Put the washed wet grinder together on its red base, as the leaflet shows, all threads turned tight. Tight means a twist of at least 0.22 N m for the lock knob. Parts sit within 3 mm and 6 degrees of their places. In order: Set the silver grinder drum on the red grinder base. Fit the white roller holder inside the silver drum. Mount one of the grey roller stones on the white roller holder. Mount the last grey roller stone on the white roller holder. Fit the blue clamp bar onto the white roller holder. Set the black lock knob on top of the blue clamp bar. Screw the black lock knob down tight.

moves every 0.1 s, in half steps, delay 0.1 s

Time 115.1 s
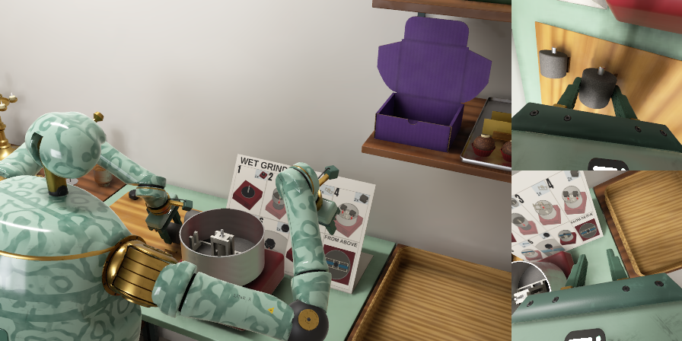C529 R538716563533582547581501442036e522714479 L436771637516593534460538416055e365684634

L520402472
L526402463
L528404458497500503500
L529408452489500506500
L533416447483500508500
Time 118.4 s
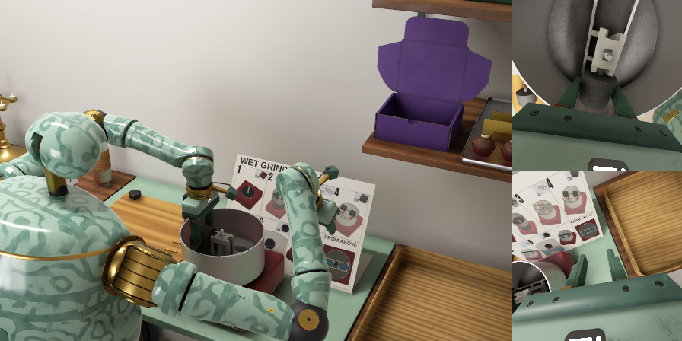C529 R538716562533582547581501442036e522714479 L462745594500600500456500410055e395674617

L498516499
L498516499
L498518499
L500516500
L500512500
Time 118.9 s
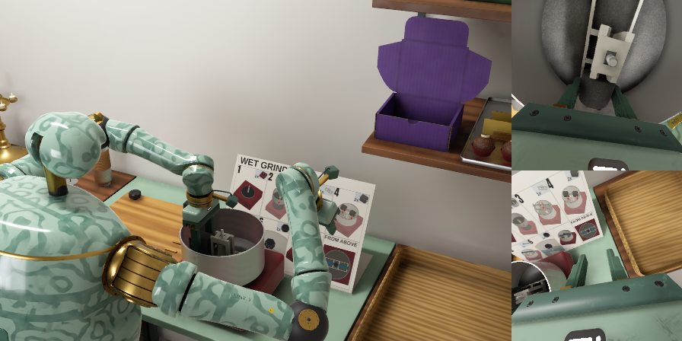C529 R538716562533582547581501442036e522714479 L462750594500600500456500410055e396678618

L498508499
L498504499
L498502499
hold
hold
L500498500
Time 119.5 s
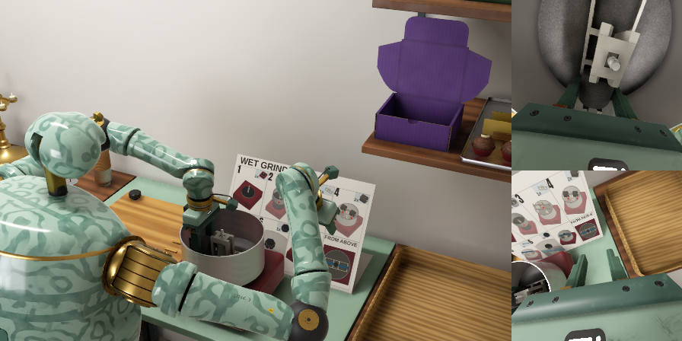C529 R538716562533582547581501442036e522714479 L462752594500600500456500410055e396679618

hold
hold
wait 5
L498498499500500500510
hold
hold
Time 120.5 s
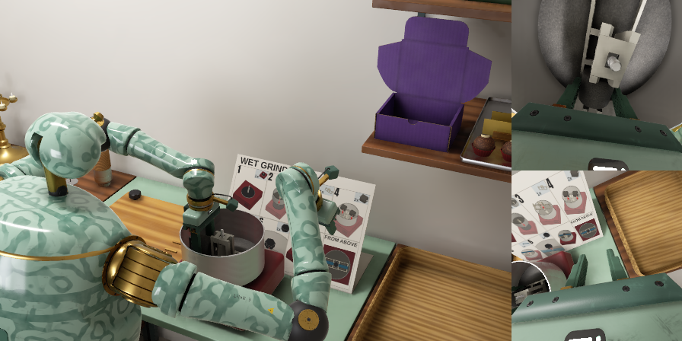C529 R538716562533582547581501442036e522714479 L462752594499600500456500410065e396679618

L500500500
L500496500
L499478497
L499454497
L498424499
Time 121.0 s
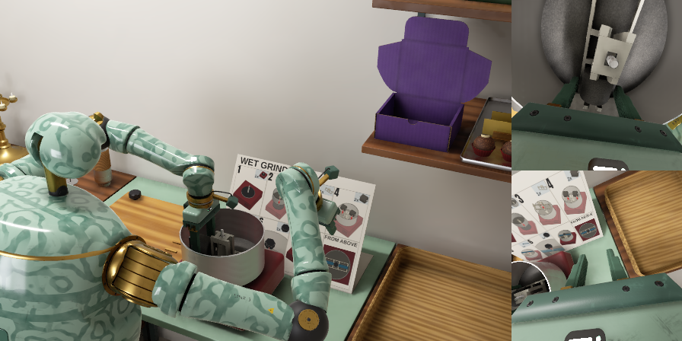C529 R538716562533582547581501442036e522714479 L462749594499600500456500410065e396678618

L499406508501500498500
L491420533504500495500
L482448564508500493500
L475478590514500489500
L472500604519500487500
